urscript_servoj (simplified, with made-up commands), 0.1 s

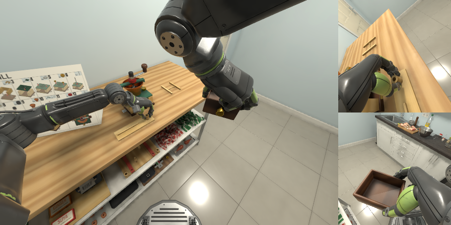R joints 170 -3 -142 111 142 -88 173, 359 -149 290, 38 -15 -91, -40 -92 -2, 84, tips 15 -2 124, 24 96 125, 6 97 125, -10 43 56, -22 42 51. L joints 78 45 -84 99 74 -52 12, 530 120 32, 0 0 -100, -72 70 0, 13, tips 15 -32 124, 24 -59 125, 7 -62 125, -10 -43 56, -22 -42 51. Torso joints 408. Base. Head 0 46. Camera 104 1 498, 70 0 -72, 0 -100 0
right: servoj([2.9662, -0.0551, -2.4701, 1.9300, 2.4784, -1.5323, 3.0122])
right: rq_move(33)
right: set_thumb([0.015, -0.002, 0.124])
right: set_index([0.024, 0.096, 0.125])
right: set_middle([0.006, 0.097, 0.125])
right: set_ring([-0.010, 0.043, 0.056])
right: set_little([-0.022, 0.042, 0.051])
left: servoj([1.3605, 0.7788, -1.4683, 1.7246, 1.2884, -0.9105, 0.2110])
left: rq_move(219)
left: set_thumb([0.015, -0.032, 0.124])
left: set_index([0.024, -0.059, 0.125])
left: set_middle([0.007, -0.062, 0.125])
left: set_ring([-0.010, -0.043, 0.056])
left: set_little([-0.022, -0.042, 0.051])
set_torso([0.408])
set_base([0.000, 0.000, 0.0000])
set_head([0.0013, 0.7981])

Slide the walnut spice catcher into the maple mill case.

right: servoj([2.9655, -0.0560, -2.4703, 1.9307, 2.4776, -1.5307, 3.0137])
right: rq_move(72)
right: set_thumb([0.017, 0.021, 0.124])
right: set_index([0.023, 0.083, 0.126])
right: set_middle([0.006, 0.086, 0.125])
right: set_ring([-0.011, 0.043, 0.056])
right: set_little([-0.022, 0.041, 0.051])
left: servoj([1.3550, 0.8492, -1.4691, 1.7865, 1.2981, -0.9034, 0.2027])
left: rq_move(255)
left: set_thumb([0.016, -0.043, 0.121])
left: set_index([0.023, -0.055, 0.123])
left: set_middle([0.006, -0.056, 0.123])
left: set_ring([-0.010, -0.043, 0.055])
left: set_little([-0.021, -0.042, 0.051])
set_base([0.000, 0.000, 0.0002])
set_head([0.0024, 0.7979])
